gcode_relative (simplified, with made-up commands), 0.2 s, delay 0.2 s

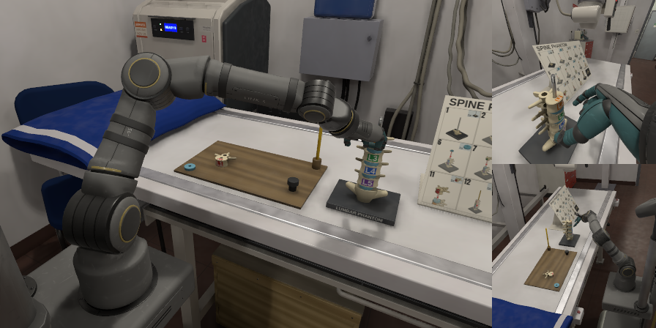R 505 -358 196, 65 11 -75, 16 -99 0, 40, tips 13 3 104, 12 75 106, 6 37 62. Base. Camera -239 -436 515, 78 41 -47, 47 -89 1

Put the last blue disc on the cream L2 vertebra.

G91 G1 X-2.8 Y47.5 Z-12.5 A-0.1 B0.7 C2.0 S39.5
